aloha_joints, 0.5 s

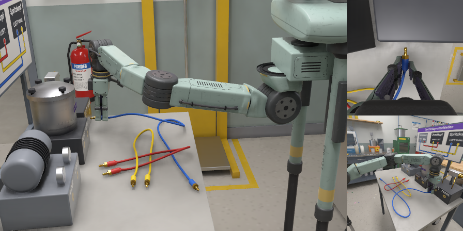R joints -11 101 85 73 85 96 117, 794 -266 913, 8 0 -100, 1 -100 0, 15. Torso joints 617. Base. Camera 589 1200 1503, -4 -92 -38, -100 5 -3
[-0.194, 1.756, 1.486, 1.270, 1.492, 1.669, 2.048, 0.12, 0.617, 0.000, 0.000, 0.000]

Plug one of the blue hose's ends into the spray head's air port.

[-0.154, 1.753, 1.497, 1.149, 1.503, 1.665, 2.145, 0.00, 0.617, 0.000, 0.000, 0.000]
